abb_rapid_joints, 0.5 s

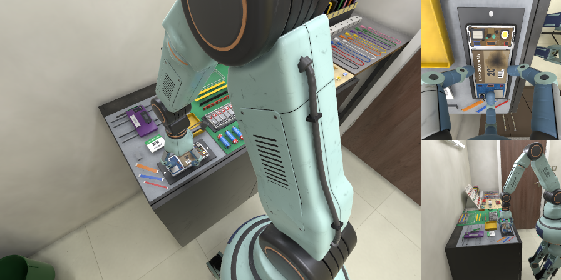R joints -7 20 127 -1 28 -143, 370 47 33, -1 1 -100, -87 49 1, 63, tips 0 -41 143, 35 20 143, -32 18 141. Torso joints 304. Camera 29 169 644, 47 -33 -82, -57 -82 0
MoveAbsJ [-6.9,19.6,126.8,-0.7,28.3,-143.1], vmax, fine, tool0;
g_MoveTo 62.8;
Set_thumb [0.0,-41.0,142.7];
Set_index [35.1,20.5,142.7];
Set_middle [-31.6,18.2,141.1];
Set_torso [304.0];

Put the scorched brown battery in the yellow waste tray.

MoveAbsJ [-7.1,19.9,126.9,-1.4,28.0,-142.1], vmax, fine, tool0;
g_MoveTo 51.7;
Set_thumb [0.0,-36.1,140.4];
Set_index [30.6,16.9,138.5];
Set_middle [-29.2,17.2,137.6];
